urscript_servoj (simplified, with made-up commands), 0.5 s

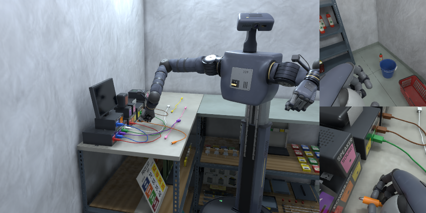R joints 67 81 -98 110 -127 87 22, 388 -532 23, 48 -28 -83, -82 -49 -30, 1, tips 18 34 106, 19 56 108, 7 45 63, -10 43 56, -22 41 51. L joints 121 107 -96 133 -91 68 -121, 399 359 309, 17 -47 -86, -94 -34 0, 15, tips 17 -26 106, 17 -68 108, 7 -44 74, -10 -40 66, -21 -39 60. Torso joints 768. Base. Camera 1485 765 636, -67 -68 -29, -71 70 0
right: servoj([1.1670, 1.4054, -1.7100, 1.9187, -2.2240, 1.5188, 0.3840])
right: rq_move(251)
right: set_thumb([0.018, 0.034, 0.106])
right: set_index([0.019, 0.056, 0.108])
right: set_middle([0.007, 0.045, 0.063])
right: set_ring([-0.010, 0.043, 0.056])
right: set_little([-0.022, 0.041, 0.051])
left: servoj([2.1093, 1.8675, -1.6817, 2.3219, -1.5968, 1.1867, -2.1160])
left: rq_move(215)
left: set_thumb([0.017, -0.026, 0.106])
left: set_index([0.017, -0.068, 0.108])
left: set_middle([0.007, -0.044, 0.074])
left: set_ring([-0.010, -0.040, 0.066])
left: set_little([-0.021, -0.039, 0.060])
set_torso([0.768])
set_base([0.000, 0.000, 0.0000])

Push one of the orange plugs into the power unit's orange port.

right: servoj([1.1636, 1.4065, -1.7047, 1.8808, -2.2227, 1.4888, 0.3499])
right: rq_move(255)
right: set_thumb([0.018, 0.037, 0.105])
right: set_index([0.019, 0.052, 0.106])
right: set_middle([0.007, 0.045, 0.064])
right: set_ring([-0.010, 0.043, 0.057])
right: set_little([-0.021, 0.041, 0.052])
left: servoj([2.1090, 1.8663, -1.6823, 2.3212, -1.5975, 1.1862, -2.1155])
left: set_ring([-0.010, -0.040, 0.065])
set_base([0.000, 0.000, 0.0001])
